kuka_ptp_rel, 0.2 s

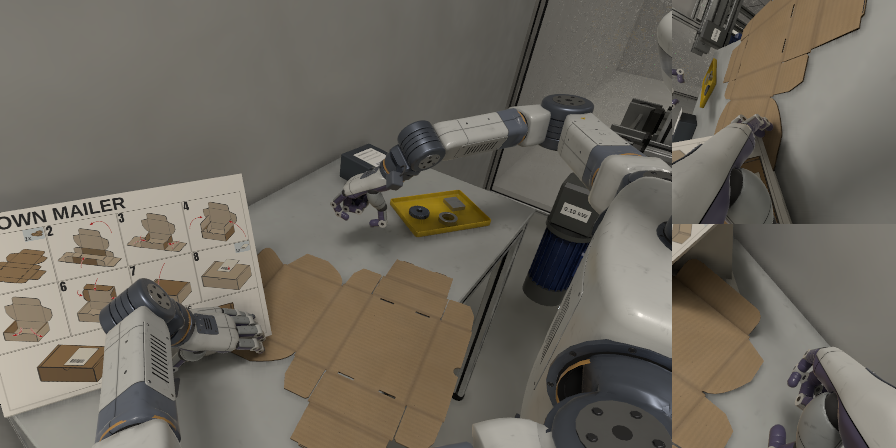R joints 88 63 -93 119 60 -64 53, 531 -235 112, -4 -1 -100, 98 18 -4, 28, tips 16 17 107, 16 76 108, 6 43 74, -10 41 66, -22 39 59. L joints 73 39 -85 76 114 -66 -102, 591 145 11, 30 -11 -95, 53 85 7, 96, tips 15 36 106, 22 -130 107, 4 -130 108, -13 -131 104, -31 -125 83. Torso joints 688. Base. Camera 171 491 675, 41 -71 -57, -84 -54 7

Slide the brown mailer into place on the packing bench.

R: PTP_REL {A1 -1.14, A2 3.58, A3 0.15, A4 3.26, A5 -3.34, A6 0.56, A7 3.32}
R: GRIP(28.3)
L: PTP_REL {A1 -0.05, A2 -0.11, A3 0.02, A4 -0.29, A5 0.08, A6 -0.08, A7 -0.19}
